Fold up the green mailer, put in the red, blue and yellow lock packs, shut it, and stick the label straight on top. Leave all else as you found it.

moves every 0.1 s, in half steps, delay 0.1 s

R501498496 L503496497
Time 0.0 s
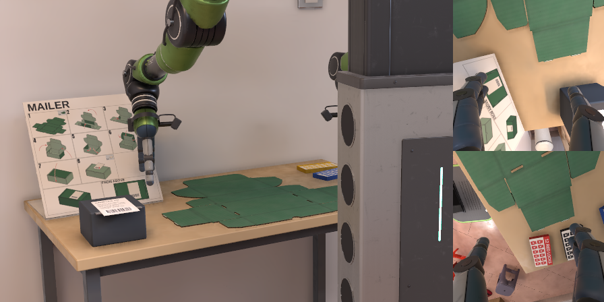C512 R580597697500600500485500599126t500425646i512574647m488574647e605512637 L452598675500600500515500401126t500575645i512426647m488426647e486508622

hold
hold
R503498499
L501498498
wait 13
R501498496504500501500t500501500i500499500m500499500 L504496495502502501500t500499500i500501500m500501500
R505500493515496506500t500509500i500491500m500491500 L514494491509512504500t500491500i500509500m500509500
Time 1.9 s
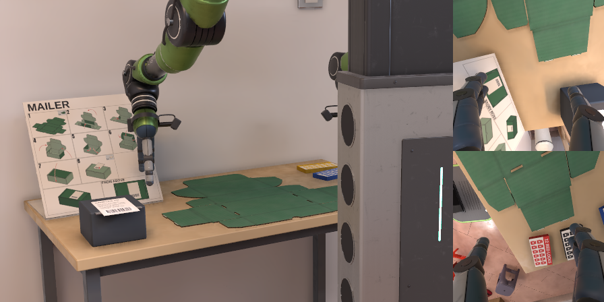C512 R580597697500600500485500599126t500425646i512574647m488574647e605512638 L452598676500600500515500401126t500575645i512426647m488426647e486508622

R510496485531492510500t500512500i500488500m500488500 L526492482519522505500t500488500i500512500m500512500
R516494474540484513500t500511500i500489500m500489500 L539488470527534508500t500489500i500511500m500511500
R525488463546472515500t500510499i500490499m500490499 L554484461528544506500t500489500i500511500m500511500
R533484453543458512500t500511500i500489500m500489500 L565480452525554503500t500489500i500511500m500511500
R538482446534444507500t500511500i500489500m500489500 L576480448515560499500t500489500i500511500m500511500
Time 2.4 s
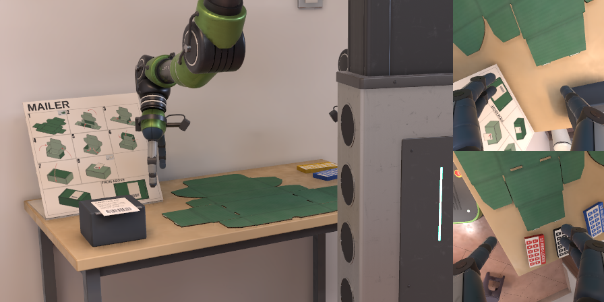C512 R582597694492597521476478594101t500440646i512558647m488558647e611523621 L458596672498599514496513401102t500560646i512441647m488441647e495520607

R541482443522436500500t500512500i500488500m500488500 L583482446508564495500t500489500i500511500m500511500
R544486442510432495500t500511498i500489497m500489497 L586486443501566492500t500489498i500511497m500511497
R547488439503430493500t500511493i500489492m500489492 L590490445500566489500t500489494i500511493m500511493
R549492435497430492500t500512487i500488486m500488486 L589494442500566489500t500488489i500512488m500512488
R549494433492430493500t500512486i500488487m500488487 L589496442502564488500t500488485i500512486m500512486
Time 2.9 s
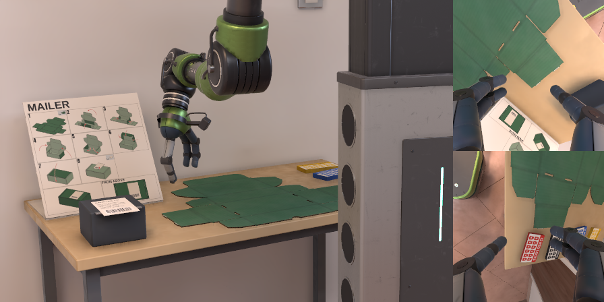C512 R590594683480594526438467571065t500458642i512540642m488540642e618530601 L475593661510598517454520413066t500543643i512459643m488459643e507529588

R553496430491430495500t500505499i500497500m500497500 L587498441508564490500t500494498i500503500m500503500
R553498430493430497500t500500498i500500498m500500498 L586498443512564492500t500500498i500500498m500500498
R553498428497428501500t500502499i500499499m500499499 L584498444514564491500t500499499i500500499m500500499
R551498429502428505500t500512493i500491494m500491494 L583498446514564491500t500489493i500509494m500509494
R551500429505430508500t500500498i500500498m500500498 L581500445516564491500t500500498i500500498m500500498
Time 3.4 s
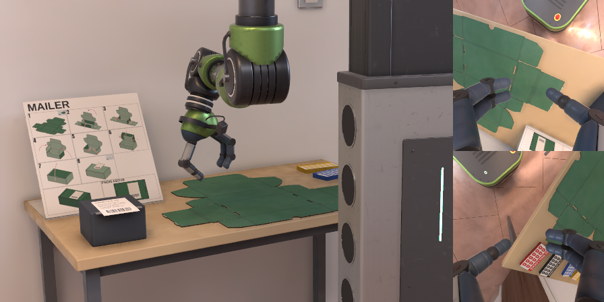C512 R601593669472596510411471534049t500466633i512532633m488532633e623531588 L493593650523596515423528443051t500534634i512467634m488467634e514531570

R550500431511430511500t500501499i500499499m500499499 L581500445516564491500t500499499i500501499m500501499
R549500433513430511500t500496499i500502499m500502499 L581500445516564491500t500503498i500499498m500499498
R544500442513438509500 L572498453516556493500t500500498
R528498460509458505500 L549500467510538495500
hold
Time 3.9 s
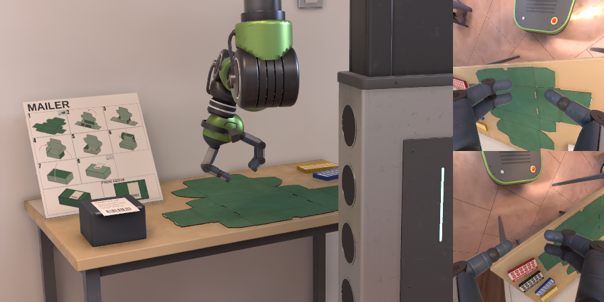C512 R610593656463593501408463489045t500468630i512530631m488530631e626530569 L509593640534593513408536483045t500532630i512470631m488470631e517530552

hold
R501500498
hold
hold
B505499505
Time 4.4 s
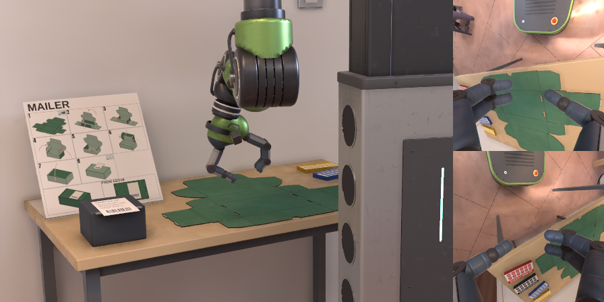C512 R611593655462593500409463483045t500468630i512531631m488531631e626530566 L511593639536593512408537488045t500532630i512470630m488470630e517530549

B516499515
B529498528
B541497539
L497504512 B550496547
B555497552
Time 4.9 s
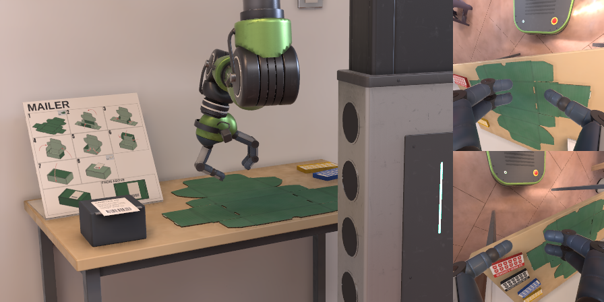C512 R601593670462593498411463475045t500468630i512531631m488531631e624530581 L503593646534593516409537480045t500532630i512470630m488470630e517530556

B556497554
B554497552
B548497546
B538498537
B526498526
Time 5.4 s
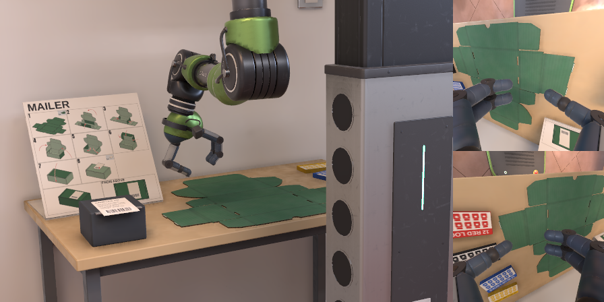C512 R575593702464593490417463459045t500468630i512531631m488531631e615530618 L483593660531593521415537464045t500532630i512470630m488470630e514530573

B513499513
hold
hold
hold
hold
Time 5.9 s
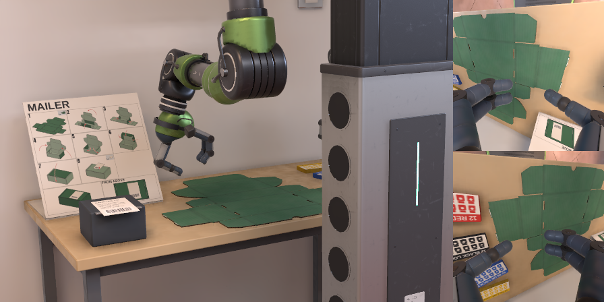C512 R570593706464593489418463456045t500468630i512531631m488531631e612530626 L479593661530593522416537461045t500532630i512470630m488470630e513530577

hold
hold
hold
hold
hold
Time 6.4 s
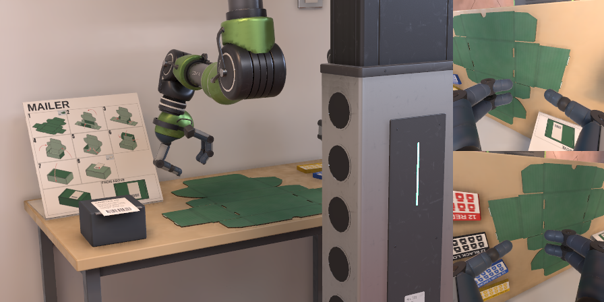C512 R570593707464593489418463456045t500468630i512531631m488531631e611530627 L479593662530593522416537461045t500532630i512470630m488470630e512530577

R521544512493500502500 L476542488498500493500
R538588526488500503500 L453586485494500488500
R545620531485500503500 L444620483493500487500
R536622526488502503500 L455622489493500489500
R520608513 L475608493
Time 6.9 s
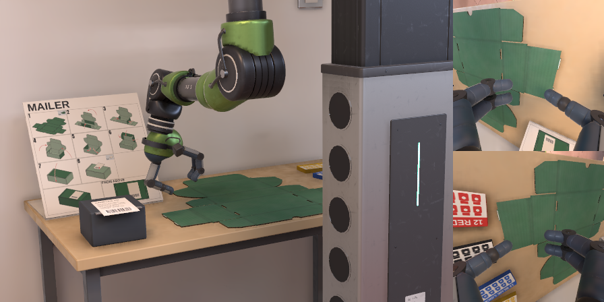C512 R575606710462591483419459459045t500468630i512531631m488531631e608531631 L473606659536591520418541460045t500532630i512470630m488470630e512530582

R509588502 L491588495
R502556497 L501558496502500501500
hold
R500508497
hold
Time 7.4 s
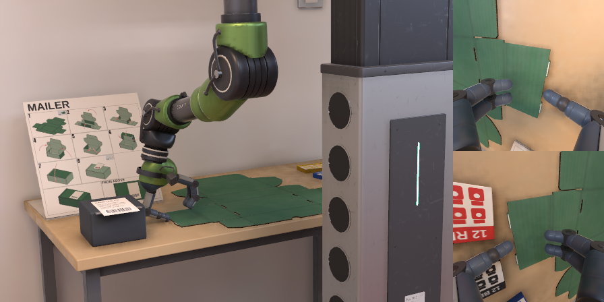C512 R577620711462591482419458460043t500470628i512531631m488531631e606531637 L471620659537591519419542460043t500530629i512470630m488470630e509531588

hold
Lt500503501
R495502496t500497502 L507500501t500504502
R488498493t500497503 L512496504
R485496490t500496503 L518496507
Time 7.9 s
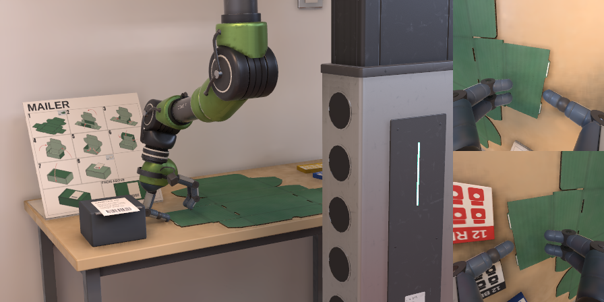C512 R576620711462591482418458460043t500470628i512531631m488531631e606531637 L471620659537591519418541460044t500530628i512470630m488470630e509531588

R482496488 L519496508t500504502
R483498489499498502500 L518496507t500503502
R488496493t500497502 L513494503
R491490493 L512488502
R492482494t500501501 L509482502t500499501
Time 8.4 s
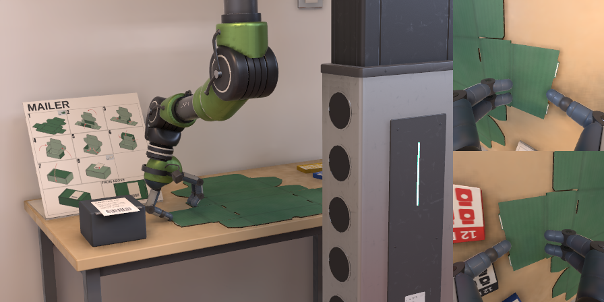C512 R574618710463591482419459459048t500465631i512531631m488531631e606531636 L473618660537591519418541460049t500535630i512470630m488470630e509531587

R492472494 L509472502t500498500
R491462493t500504499 L510462503t500496499
R486456492t500506498 L516456505t500494498
R482454488t500507498 L522454507t500492498
R476456486t500509497 L528456510t500491498
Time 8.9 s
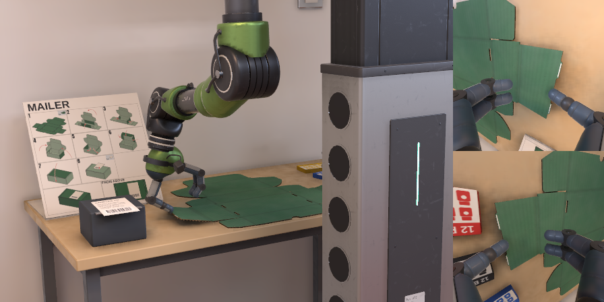C512 R572612710463591482419458459051t500462631i512531631m488531631e607531634 L475612661537591519418541460051t500538631i512470630m488470630e510531586

R471460482t500510497 L533460513t500490497
R465466480t500510497 L539466516t500489497
R460472476t500510498 L542472518t500489497
R456478475t500509499 L546478519t500490499
R454484474 L548484520
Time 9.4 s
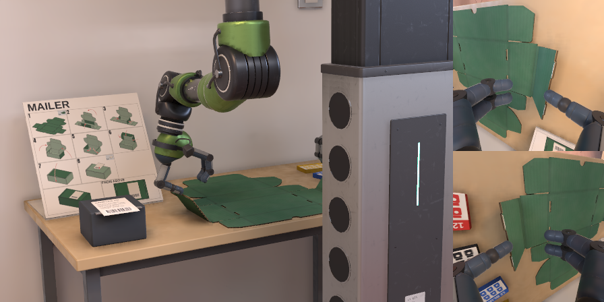C512 R567604707463591482418459459043t500470628i512531631m488531631e608531633 L480604664536591519418540460043t500529627i512470630m488470630e510531584

R468482457 L555482498501500496500
R493474423t500499502 L566474458t500501502
R517480388t500496502 L578480419t500504502
R536502365t500495502 L585502391t500506501
R536540375t500495501 L576540395t500506501
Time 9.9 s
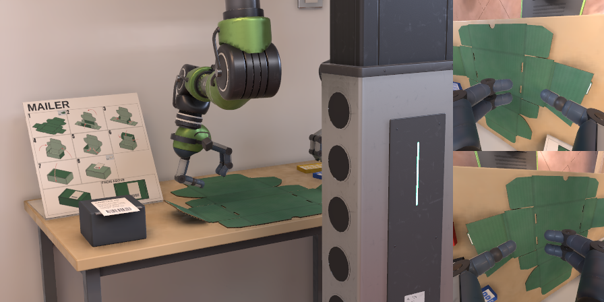C512 R564601694463591481419458459040t500473629i512531631m488531631e614529626 L492601659537591519419542459040t500527629i512470630m488470630e511530576

R524578412 L556578427
R507594452t500498500 L532594464
R498592480 L516592490
R495570493 L507570501
R498542499 L504542501
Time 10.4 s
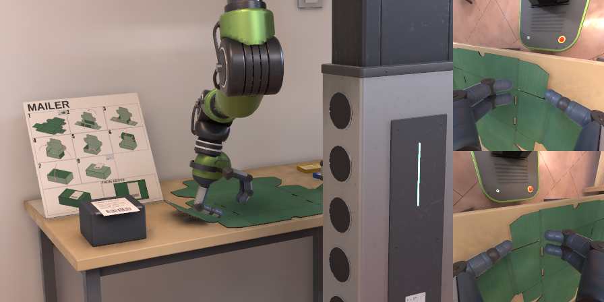C512 R567616680462591481419458459044t500469630i512531631m488531631e622526618 L502616647538591519419542460045t500531629i512470630m488470630e511526564

hold
hold
hold
hold
R492500494t500499500 L503500502
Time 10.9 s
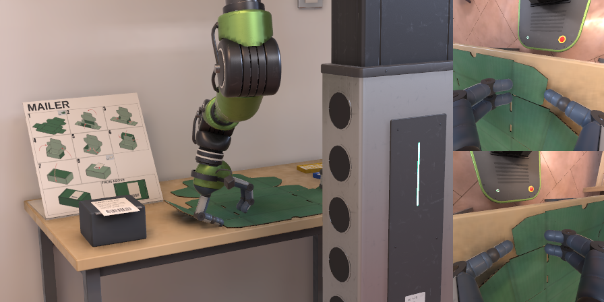C512 R567619679462591481419458459044t500469629i512531631m488531631e621527619 L502619647538591519419542460045t500531629i512470630m488470630e510527566

R485500490 L509500505
R482500488 L515500507
R482500491 L518500507
R486498492 L513498506
R489494494 L509494505
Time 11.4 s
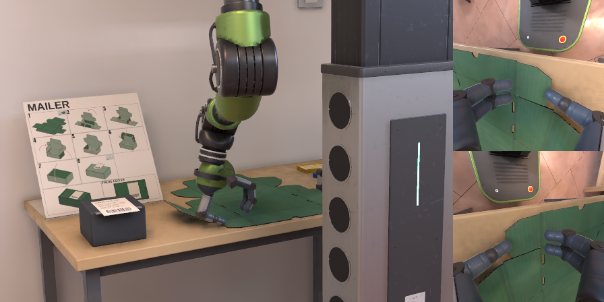C512 R565619678463591481419458459047t500466629i512531631m488531631e623527621 L504619648537591519419542460047t500534629i512470630m488470630e509527566

R491488495t500504501 L507488503
R493480497 L507480503t500495500
R493470497t500507499 L507470503t500493499
R491464495t500509498 L509462505t500492499
R485460493t500511498 L515460507t500491498
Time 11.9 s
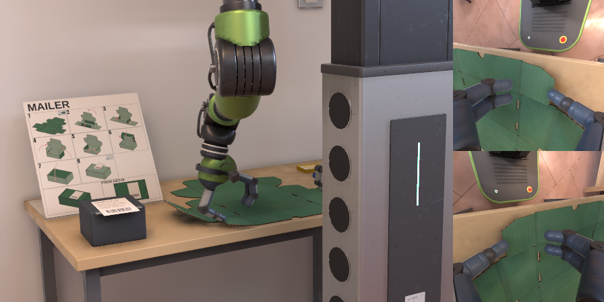C512 R564615677463591481419458459051t500462631i512531631m488531631e624527620 L505615648537591519419541459050t500537631i512470630m488470630e509527565

R479460491t500511498 L522460510t500490498
R473462486t500511498 L529462515t500490498
R465466483t500512497 L535466517t500489498
R459472480 L541472520
R456480478t500508499 L544480522t500492499
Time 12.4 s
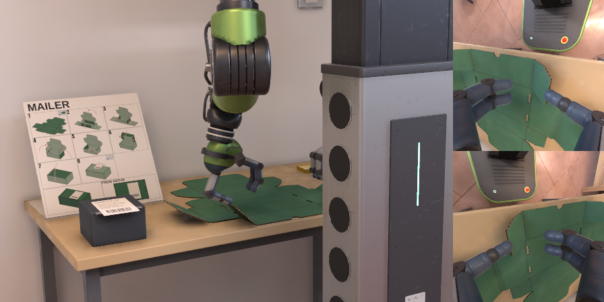C512 R560607676463591482418459459042t500471628i512531631m488531631e626526621 L508607650536591519418541459043t500530628i512470630m488470630e507526564

R456486478496500505500t500503501 L544486522502502494500t500497501
R458490479497500507500t500499502 L544490522503500493500t500501502
R458494479494500511500t500496503 L544494522504500488500t500504502
R458498479493500512500t500494503 L542498521506500487500t500505502
R458504479492500514500t500493502 L541506520507500485500t500506502
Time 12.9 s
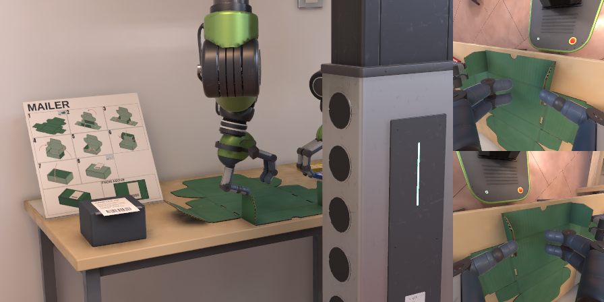C512 R552604671460590480420455460037t500476628i512531631m488531631e628527625 L517604654540590520420544460038t500525628i512470630m488470630e503527566

R462514480493500512500t500492502 L537514517506500487500t500507502
R474526484t500492502 L530526511t500507503
R486538489499500504500t500492502 L519538505501500498500t500508503
R495548493500500500500t500490503 L510548500t500510503
R497550498 L504552498t500509502
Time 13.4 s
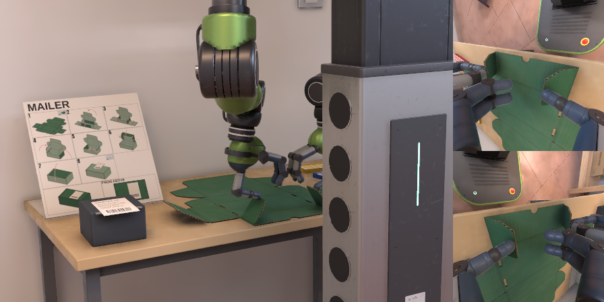C512 R546608668455587478423450461044t500469629i512531631m488531631e627527628 L523608657544587522422550461043t500530630i512470630m488470630e502528569

R498542499 L503544500t500505501
R501536498 L501536498
R501524498t500499500 Lt500501500
R501506498t500501500 L498510499
R502460501 L489492494t500499500
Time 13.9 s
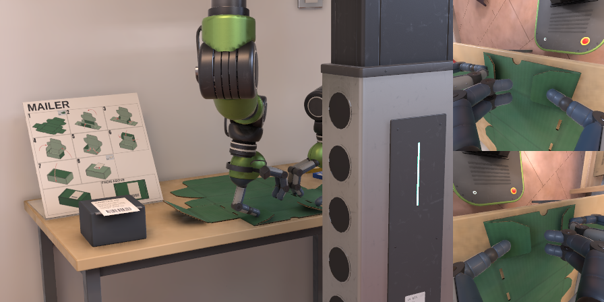C512 R546616668455587478423450461048t500465630i512531631m488531631e625528629 L523616657544587522422550462049t500535631i512470630m488470630e502529571

R501418508502500497500t500501500 L479478488t500499500
R486406530510502485500t500502500 L467472481503500502500t500498500
R468420553519502469500t500502499 L460476476507500503500
R449450577528502458500 L457488473514500508500t500498499
R438472591533502449500 L456500472520500513500
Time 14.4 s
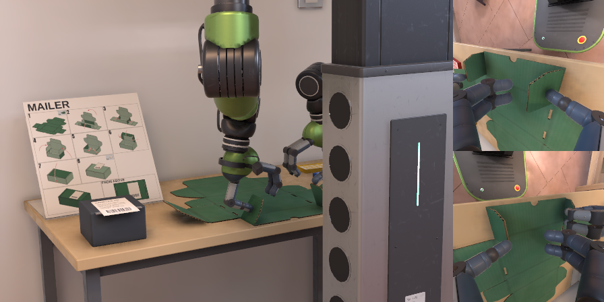C512 R544602673463592484418460459046t500467630i512531631m488531631e624528631 L518612654543587524422550463047t500533630i512470630m488470630e503527567

R431488596535502446500t500501500 L455510469525500517500
R434492593534502448500 L458512469525500517500
R451492568526502462500 L470508476517500514500
R473494537
L497500495505500504500
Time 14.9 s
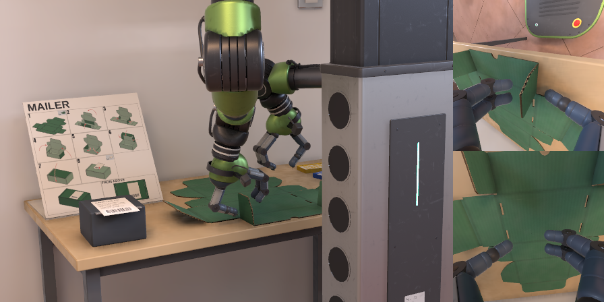C512 R532600691495600504410497456045t500468630i512531631m488531631e599531645 L510614649535586536417546469046t500532629i512470630m488470630e505523556

hold
hold
hold
hold
R500518497t500496503i500504503m500504503 Lt500496500i500504500m500504500
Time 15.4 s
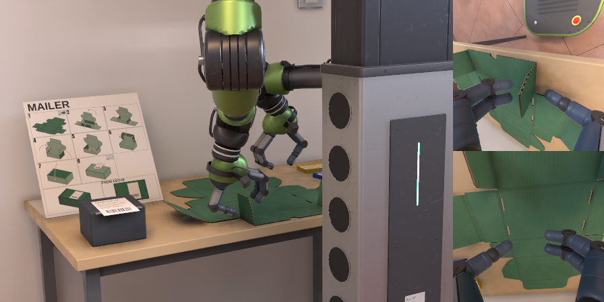C512 R532600692497600506410500456045t500469630i512531631m488531631e596531646 L510614649534586537416546470046t500532629i512470630m488470630e505523554

R498536496t500488514i500512515m500512515 L498500499t500495500i500505500m500505500
R497550495t500485515i500516515m500516515 Lt500495500
R495552496i500512511m500512511 Lt500495500i500505500m500505500
R495548496t500494505 Lt500495500i500505500m500505500
R497542498502502501500 L500500497t500495500i500505500m500505500
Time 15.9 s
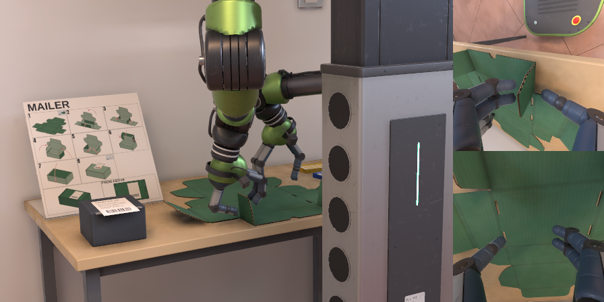C512 R531608691497600506410500456076t500453644i512547646m488547646e594531647 L509614649534586537416546470034t500526629i512475630m488475630e505523554

R500536497 Lt500495500i500505500m500505500
R501532498 Lt500495500i500505500m500505500
R501526498 L501498498t500495500i500505500m500505500
R501524498 Lt500495500i500505500m500505500
R501520498 Lt500495500i500505500m500505500
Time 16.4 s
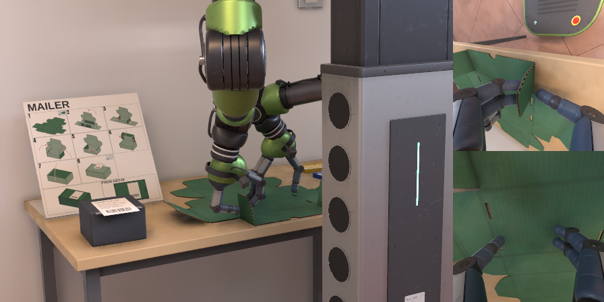C512 R530615691497600506410500456078t500452646i512547646m488547646e592530648 L509614648534586537416546470019t500519629i512482630m488482630e505523554

R501518498 Lt500495500i500505500m500505500
R501516498 Lt500495500i500505500m500505500
R501514498 Lt500495500i500505500m500505500
R500514500 Lt500495500i500505500m500505500
R503518500 Lt500495500i500505500m500505500
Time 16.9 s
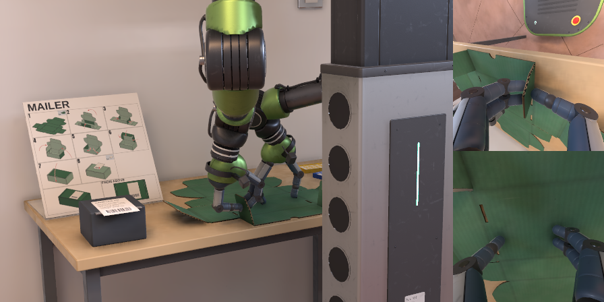C512 R530618691496600506410500456077t500452646i512546646m488547646e590530649 L509613648534586537416546470005t500511629i512489630m488489630e505523554

Ri500501501 Lt500495500i500505500m500505500
L499498504t500499500i500501500m500502500
Ri500502502 L498490516494500501500t500496497i500503498m500502498
Rt500501500 L495482529489500501500t500493494i500505496m500505496
L492478542484500500500t500490492i500508495m500507495
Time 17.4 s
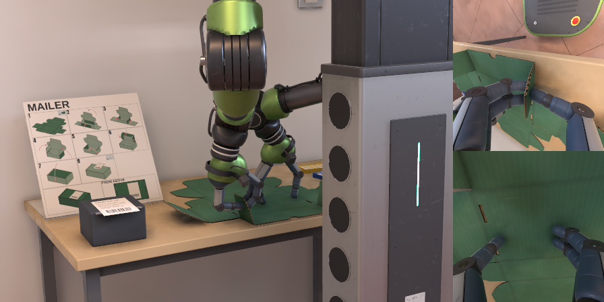C512 R530618691497600506410500456078t500451645i512546645m488547646e590530649 L509613649534587536416545469000t500509630i512491631m488492631e505523555

Ri500503502 L488478550483498499500m500506496
L486482556483500496500t500491494m500507496
Ri500502502 L484488559485500493500
Ri500502502 L483496560487500490500t500492495m500508495
L481506559487500490500t500492496m500509494
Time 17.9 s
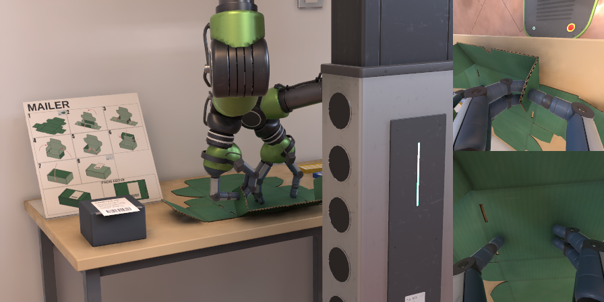C512 R530618691496600506410499457078t500452645i512547646m488547646e590530649 L507610657536590526417543464000t500507627i512492630m488492632e507527566

R507518498 L481516556489500491500
Rt500502501i500503502 L480526553489500491500t500494498m500510492
L483534547491498493500
L485538542492498494500t500496500i500509495m500511491
L490532528
